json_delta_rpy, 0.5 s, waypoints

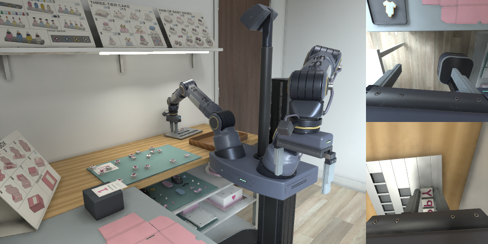R 5 -784 833, 0 0 -100, 26 -97 0, 30. L 421 462 1052, 0 0 -100, 0 -100 0, 110. Base. Camera 965 773 1339, -54 -81 -23, -82 56 -4

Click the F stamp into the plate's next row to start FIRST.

{"right": {"position": {"x": -0.2, "y": 0.4, "z": 16.7}, "rotation": {"roll": 0.2, "pitch": -0.1, "yaw": 0.0}, "grip": 0.33}, "left": {"position": {"x": -0.1, "y": 0.3, "z": -0.4}, "rotation": {"roll": -0.1, "pitch": 0.0, "yaw": 0.0}}}
